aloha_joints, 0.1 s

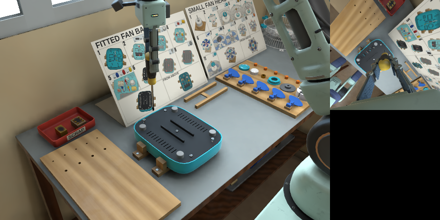R joints 0 33 -13 81 7 66 -76, 579 -89 1040, 0 0 -100, 88 -47 0, 31. Torso joints 371. Base. Camera -25 461 1469, 57 -57 -59, -71 -70 -1
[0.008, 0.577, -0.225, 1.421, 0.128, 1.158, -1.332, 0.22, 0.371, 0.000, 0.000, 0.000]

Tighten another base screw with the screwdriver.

[0.037, 0.562, -0.119, 1.436, 0.064, 1.146, -1.683, 0.16, 0.371, 0.000, 0.000, 0.000]
